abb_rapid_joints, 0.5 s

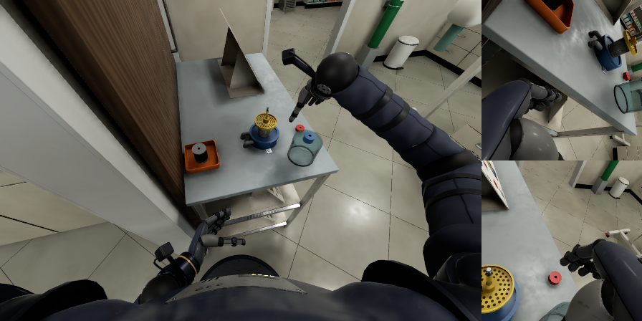R joints 61 44 -50 115 37 -100 86, 572 -213 206, 16 20 -97, 84 -55 3, 87, tips 15 -4 124, 21 98 126, 4 98 126, -13 99 122, -28 98 106. L joints -45 24 -30 139 -6 -23 106, 260 9 55, 28 -95 -17, -84 -32 43, 96, tips 15 12 123, 21 -106 124, 4 -106 125, -13 -107 122, -28 -104 102. Torso joints 722. Camera 122 -4 573, 57 -3 -82, -6 -100 0
T_ROB_R: MoveAbsJ [60.5,44.3,-50.0,115.5,37.5,-100.3,86.5], vmax, fine, tool0;
T_ROB_R: g_MoveTo 87.4;
T_ROB_R: Set_thumb [14.8,-4.4,124.5];
T_ROB_R: Set_index [21.1,97.8,125.6];
T_ROB_R: Set_middle [4.3,98.1,125.5];
T_ROB_R: Set_ring [-12.9,98.7,121.9];
T_ROB_R: Set_little [-28.0,97.6,105.9];
T_ROB_L: MoveAbsJ [-44.7,24.3,-30.3,138.8,-6.4,-22.8,105.9], vmax, fine, tool0;
T_ROB_L: g_MoveTo 96.0;
T_ROB_L: Set_thumb [15.0,12.0,123.1];
T_ROB_L: Set_index [21.1,-105.6,124.2];
T_ROB_L: Set_middle [4.0,-106.2,125.3];
T_ROB_L: Set_ring [-12.6,-106.9,121.5];
T_ROB_L: Set_little [-28.1,-104.4,102.2];
Set_torso [722.4];

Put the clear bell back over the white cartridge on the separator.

T_ROB_R: MoveAbsJ [48.2,55.9,-47.1,123.0,35.8,-94.1,94.6], vmax, fine, tool0;
T_ROB_R: g_MoveTo 87.1;
T_ROB_R: Set_thumb [14.9,-4.3,124.5];
T_ROB_R: Set_index [21.1,97.9,125.5];
T_ROB_R: Set_middle [4.4,98.4,125.5];
T_ROB_R: Set_ring [-12.9,99.2,121.8];
T_ROB_R: Set_little [-28.2,98.9,105.5];
T_ROB_L: MoveAbsJ [-44.7,24.3,-30.3,138.6,-6.4,-22.7,106.0], vmax, fine, tool0;
